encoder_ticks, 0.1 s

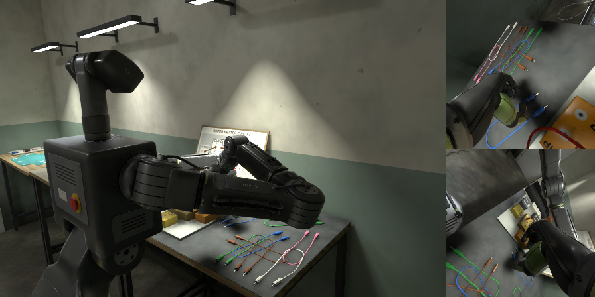R joints 71 44 -64 122 89 -69 -31, 387 -57 188, 26 4 -96, -17 99 -1, 12, tips 17 28 106, 17 66 108, 6 43 74, -10 40 66, -22 39 59. L joints 69 9 -68 55 88 -82 -70, 534 9 46, 6 15 -99, 34 93 16, 12, tips 18 -28 107, 17 -66 108, 6 -44 74, -10 -40 66, -22 -39 59. Torso joints 405. Base. Camera -308 -735 564, 72 67 -21, 67 -74 -4
2861,2552,1320,3442,3060,1266,1699,12,17,28,106,17,66,108,6,43,74,-10,40,66,-22,39,59,2829,2152,1280,2674,3048,1111,1249,12,18,-28,107,17,-66,108,6,-44,74,-10,-40,66,-22,-39,59,405,0,0,2048

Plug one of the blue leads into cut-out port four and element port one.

2861,2552,1320,3441,3060,1266,1699,12,17,27,106,17,66,107,6,43,74,-10,40,66,-22,40,59,2825,2148,1279,2666,3047,1114,1241,12,18,-28,107,17,-67,108,6,-43,73,-10,-40,66,-21,-39,59,405,0,0,2048
